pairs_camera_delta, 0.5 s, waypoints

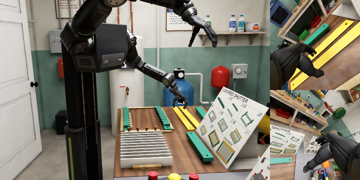R 273 -185 949, 2 98 21, 86 9 -49, 81, tips 13 -10 103, 18 89 104, 3 90 105, -11 90 102, -24 88 86. L 300 114 1585, -11 97 22, -99 -10 -4, 57, tips 12 -4 104, 20 -74 105, 5 -74 105, -8 -34 56, -18 -33 50. Base. Camera 539, -2 -98 -21

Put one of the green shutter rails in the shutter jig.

R: position x=-1 y=+0 z=+0 rotation rx=+0.1 ry=+0.0 rz=-0.1 | L: position x=+167 y=+6 z=+5 rotation rx=-0.1 ry=+2.6 rz=+0.7 grip=+1 thumb thumb_x=+0 thumb_y=+0 thumb_z=+0 index index_x=+0 index_y=+0 index_z=+0 middle middle_x=+0 middle_y=+0 middle_z=+0 ring ring_x=+0 ring_y=+0 ring_z=+0 little little_x=+0 little_y=+0 little_z=+0 | base forward=+0 left=+0 turn_left=+0.0
